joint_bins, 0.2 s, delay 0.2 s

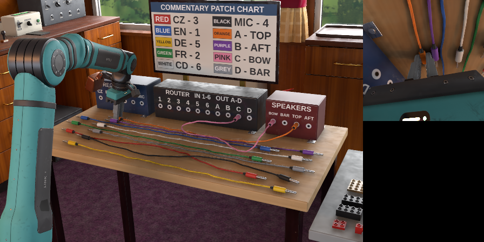R joints -30 17 92 14 68 -81, 702 424 17, -6 22 -97, -96 -28 0, 13. Camera -293 -977 648, 64 68 -36, 71 -70 -5

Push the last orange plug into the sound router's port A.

130 126 126 128 133 128 0
